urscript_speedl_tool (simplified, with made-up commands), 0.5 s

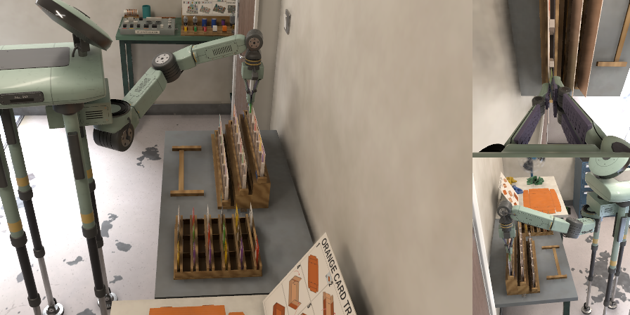R 97 873 1821, 0 100 0, -100 0 -9, 4. Base. Camera 1108, 2 54 84, 100 -4 0

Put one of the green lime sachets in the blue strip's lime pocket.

speedl(in_tool([0.000, -0.001, 0.000, 0.00, 0.00, 0.00]), a=5)
rq_move(221)
set_base([0.000, 0.000, 0.000])
